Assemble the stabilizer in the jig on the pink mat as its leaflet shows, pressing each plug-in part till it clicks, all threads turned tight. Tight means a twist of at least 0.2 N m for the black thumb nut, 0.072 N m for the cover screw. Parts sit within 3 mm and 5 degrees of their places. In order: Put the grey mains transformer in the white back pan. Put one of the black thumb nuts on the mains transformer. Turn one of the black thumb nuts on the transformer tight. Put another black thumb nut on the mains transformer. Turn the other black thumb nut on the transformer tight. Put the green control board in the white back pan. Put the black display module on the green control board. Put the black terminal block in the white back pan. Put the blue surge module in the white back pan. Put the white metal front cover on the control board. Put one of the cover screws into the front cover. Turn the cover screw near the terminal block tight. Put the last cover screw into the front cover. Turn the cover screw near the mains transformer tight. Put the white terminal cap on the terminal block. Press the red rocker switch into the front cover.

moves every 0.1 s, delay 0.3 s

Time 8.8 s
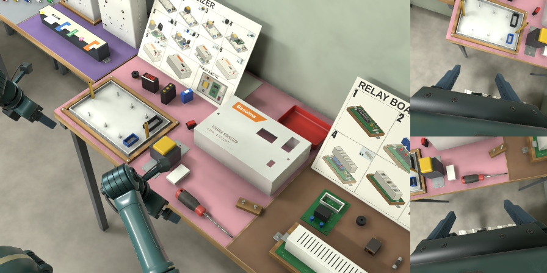C549 R468761424527591532576500435110e481737342 L384761496528590532576500435080e306746493

B557470496
B560469495
B559469495
B558469495
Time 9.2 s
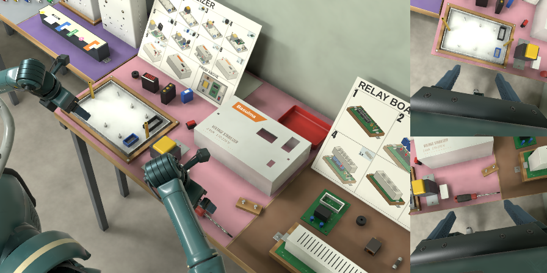C549 R492762432528591532575500434110e503737349 L409761505528591532575500434080e329746503

B554472496
B548475496
B541478496
B533482497
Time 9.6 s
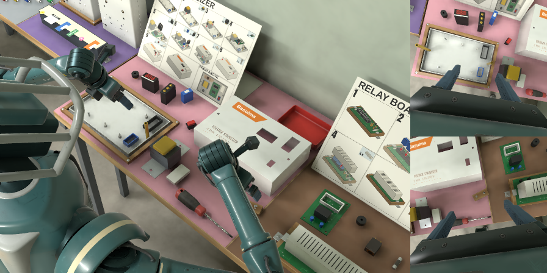C549 R520762441528591531574500433110e529737357 L438762515528591531574500433080e358746513

B525487498
B516492499
hold
hold
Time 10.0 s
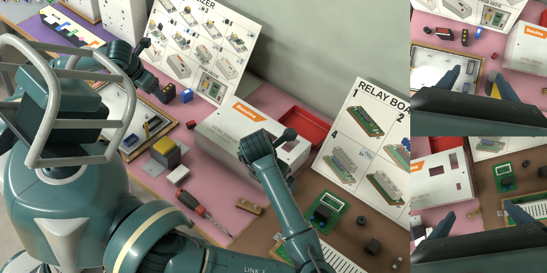C549 R540762447528591531574500432110e548737363 L459761521528591531573500432080e379746521

B500500500
L500501498500503500500
L501503496500507501500e493494501
L500504492500513501500e488489502
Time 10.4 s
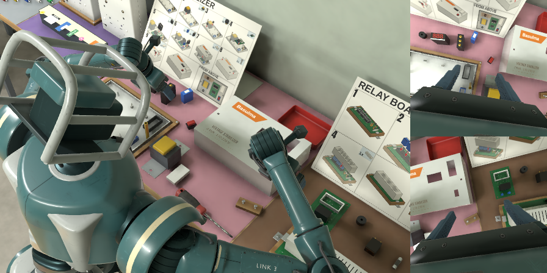C549 R544761448528591531574500432110e553737364 L464761523529591531573500432080e383746523

L500505488500519501500
L501508484499526501500
L501509481499531501500
L499509481499532501500
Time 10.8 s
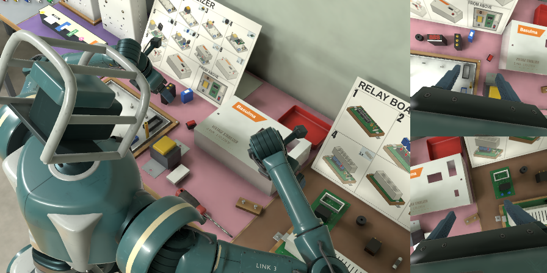C549 R544761448528591531574500432110e553737364 L464762522530591529568501427080e381744523

L499510481500531502500
L499511481500530502500
L499511481500530502500
L498512482500530502500
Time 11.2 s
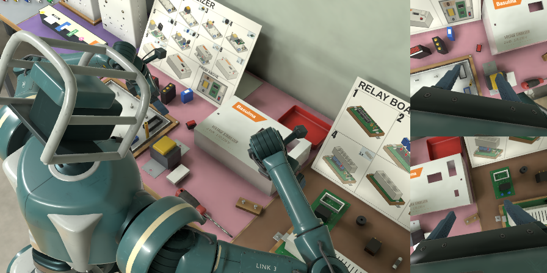C549 R544761448528591531574500432110e553737364 L464766514538592512528501404080e375744522

L498513482500530502500
L498513481500531501500
L498514481501531501500
L498513484501527501500
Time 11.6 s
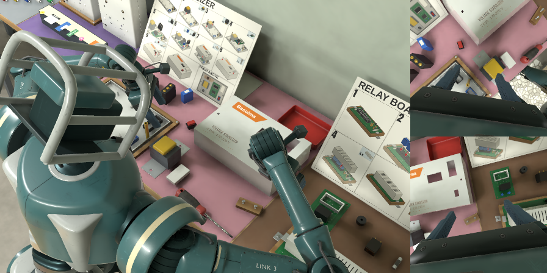C549 R544761448528591531574500432110e553737364 L463771505537593495484501401080e373745521

L498511489500521501500
L498509493500513501500
L499506496500507501500
hold
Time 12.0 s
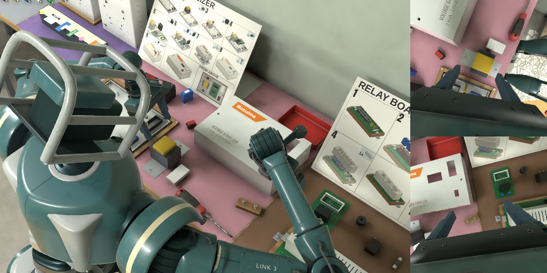C549 R544761448528591531574500432110e553737364 L462777498530594481443501418080e375747521

hold
hold
L501503500
L502507499
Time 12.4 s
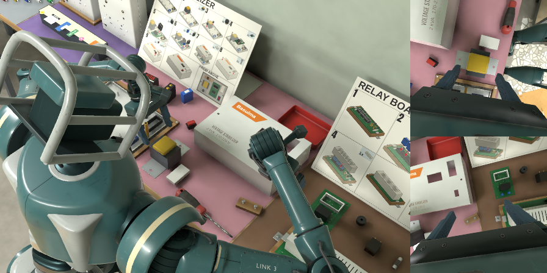C549 R544761448528591531574500432110e553737364 L462779496525594477432500426080e377748521

L503512498
L504516497501500501500
L505520496
L506522496500501500500
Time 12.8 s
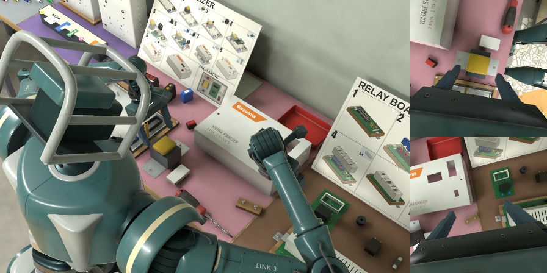C549 R544761448528591531574500432110e553737364 L462781495525594477433500426080e377749521

L506520497
L505518497
L504515496
L503511497
